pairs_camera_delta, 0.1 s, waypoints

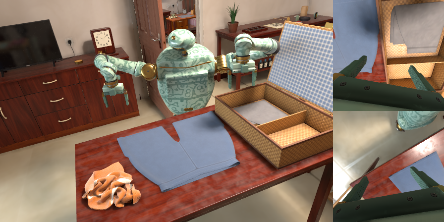R -290 -42 1369, 11 85 51, 99 -11 -3, 110. L 390 -136 1205, 11 90 43, 99 -11 -2, 110. Base. Camera 1596, -10 -85 -51

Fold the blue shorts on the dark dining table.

R: position x=+8 y=+9 z=+0 rotation rx=+0.1 ry=-0.2 rz=+0.3 | L: position x=+0 y=+0 z=+0 | base forward=+0 left=+0 turn_left=+0.0
